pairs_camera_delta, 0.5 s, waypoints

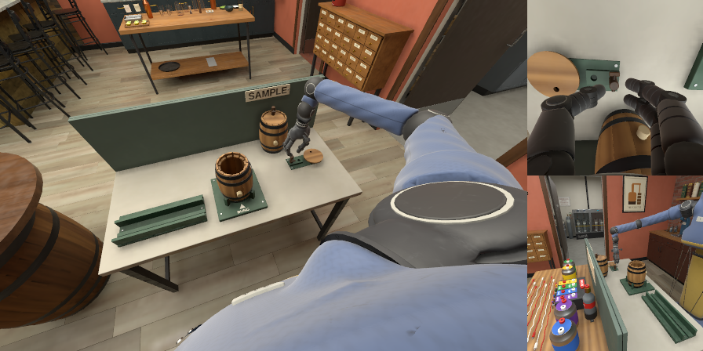R 172 -137 1088, -8 62 78, -94 21 -26, 31, tips 0 -28 176, 15 26 178, -15 26 178. Base. Camera 890, 0 -62 -79

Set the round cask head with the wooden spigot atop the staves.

position x=+3 y=-8 z=+9 rotation rx=-1.4 ry=+0.6 rz=-0.4 grip=-1 thumb thumb_x=+0 thumb_y=+0 thumb_z=+0 index index_x=+0 index_y=+0 index_z=+0 middle middle_x=+0 middle_y=+0 middle_z=+0 | base forward=+0 left=+0 turn_left=+0.0
